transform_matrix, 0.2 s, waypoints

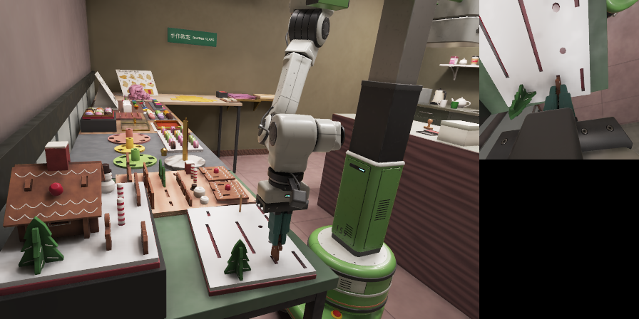R 624 425 61, 0 0 -100, -100 8 0, 7. Base. Camera 927 888 404, -38 -87 -31, -92 38 7
matrix: -0.084 -0.996 -0.001 0.624 -0.996 0.084 0.003 0.425 -0.003 0.001 -1.000 0.061; gripper: 0.007
base: 0.000 0.000 0.000

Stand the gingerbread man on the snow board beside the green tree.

matrix: -0.084 -0.996 0.000 0.624 -0.996 0.084 0.004 0.425 -0.004 0.000 -1.000 0.060; gripper: 0.008
